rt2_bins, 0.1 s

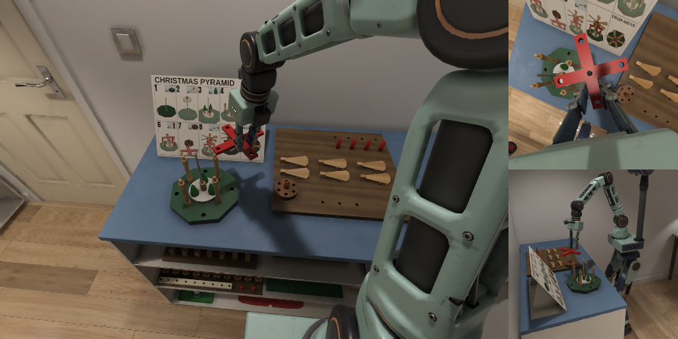R 500 213 231, 20 17 -97, 63 -78 0, 25. Base. Head 5 48. Camera -2 142 680, 67 6 -74, 9 -100 0

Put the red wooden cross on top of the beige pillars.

0 120 146 131 127 128 139 255 128 128 128 128 128
